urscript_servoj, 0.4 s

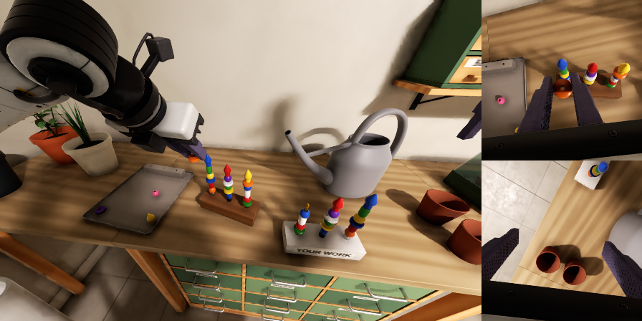R joints 155 55 -126 85 -58 114 -85, 392 -387 327, 0 0 -100, 94 34 0, 128. L joints 101 46 -67 126 -102 99 69, 467 152 244, 61 -8 -79, -13 -99 -1, 27. Torso joints 312. Base. Head 6 35. Camera 158 9 448, 81 9 -57, 10 -99 0
servoj([2.7072, 0.9600, -2.1912, 1.4787, -1.0135, 1.9903, -1.4764]) # right
rq_move(0) # right
servoj([1.7698, 0.7945, -1.1691, 2.1992, -1.7795, 1.7299, 1.2084]) # left
rq_move(200) # left
set_torso([0.312])
set_base([0.000, 0.000, 0.0000])
set_head([0.1045, 0.6110])

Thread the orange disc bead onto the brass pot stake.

servoj([2.7073, 0.9615, -2.1913, 1.4795, -1.0135, 1.9895, -1.4764]) # right
servoj([1.7755, 0.5289, -1.2003, 2.1998, -1.7911, 1.6619, 1.2491]) # left
rq_move(255) # left
set_base([0.000, 0.000, 0.0003])
